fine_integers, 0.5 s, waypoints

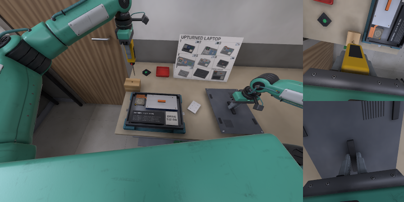R 394 -535 41, 1 0 -100, 13 99 0, 16. L 647 50 273, 0 -2 -100, -99 16 0, 42. Base. Camera 126 -10 573, 56 -6 -82, -10 -99 0
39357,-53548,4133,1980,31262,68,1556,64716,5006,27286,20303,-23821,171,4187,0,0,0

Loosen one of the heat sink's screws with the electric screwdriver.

39211,-54785,789,2549,31188,-5,3056,64699,5061,27394,20304,-23819,172,3160,6,-10,2
